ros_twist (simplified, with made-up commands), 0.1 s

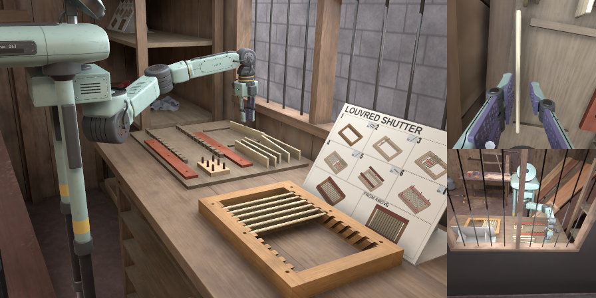R 845 209 95, 4 -1 -100, -99 -16 -4, 23. Base. Camera -40 -1295 541, 43 84 -32, 89 -46 1

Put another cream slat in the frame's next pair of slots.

twist: {linear: {x: 0.004, y: 0.004, z: -0.006}, angular: {x: 0.00, y: 0.00, z: 0.00}}
gripper: {position: 0.023}
cmd_vel: {linear: {x: 0.000, y: 0.000}, angular: {z: 0.00}}
